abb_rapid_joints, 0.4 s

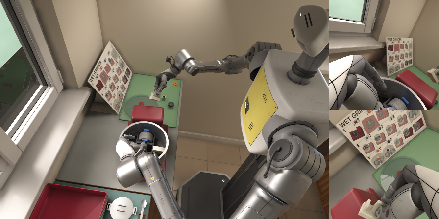R joints -2 47 -13 134 41 -75 112, 506 -280 268, 21 78 -59, 58 -59 -57, 0, tips 17 41 133, 18 57 135, 7 48 68, -12 47 60. L joints 28 45 -37 117 76 -49 43, 546 58 298, -37 -69 -61, -90 44 5, 22, tips 14 -24 134, 17 -77 135, 7 -47 80, -11 -44 71. Torso joints 900. Base. Camera 433 550 1101, 2 -65 -76, -99 -12 8
T_ROB_R: MoveAbsJ [-2.0,47.2,-12.8,134.4,40.7,-75.0,112.3], vmax, fine, tool0;
T_ROB_R: g_MoveTo 0.0;
T_ROB_R: Set_thumb [17.0,40.6,133.5];
T_ROB_R: Set_index [18.0,56.6,135.4];
T_ROB_R: Set_middle [7.2,48.3,68.2];
T_ROB_R: Set_ring [-11.5,46.9,60.1];
T_ROB_L: MoveAbsJ [27.9,44.5,-36.8,117.2,75.5,-49.2,43.2], vmax, fine, tool0;
T_ROB_L: g_MoveTo 22.4;
T_ROB_L: Set_thumb [14.2,-23.6,133.7];
T_ROB_L: Set_index [16.7,-77.5,135.3];
T_ROB_L: Set_middle [6.8,-46.9,80.0];
T_ROB_L: Set_ring [-10.6,-43.7,70.9];
Set_torso [900.3];
Set_base [0.0,0.0,0.0];

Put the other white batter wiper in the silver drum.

T_ROB_R: MoveAbsJ [3.6,37.2,-17.1,131.4,44.3,-64.0,107.1], vmax, fine, tool0;
T_ROB_R: g_MoveTo 0.2;
T_ROB_R: Set_thumb [19.1,60.0,126.3];
T_ROB_R: Set_index [21.4,35.8,125.6];
T_ROB_R: Set_middle [7.1,48.3,68.1];
T_ROB_R: Set_ring [-11.6,47.0,60.1];
T_ROB_L: MoveAbsJ [24.0,43.4,-31.7,116.9,73.5,-47.7,62.8], vmax, fine, tool0;
T_ROB_L: g_MoveTo 22.1;
T_ROB_L: Set_thumb [14.7,-23.6,133.8];
T_ROB_L: Set_index [16.6,-77.2,135.3];
T_ROB_L: Set_middle [7.1,-46.6,79.8];
T_ROB_L: Set_ring [-10.6,-43.8,70.6];
Set_base [0.1,0.1,0.0];
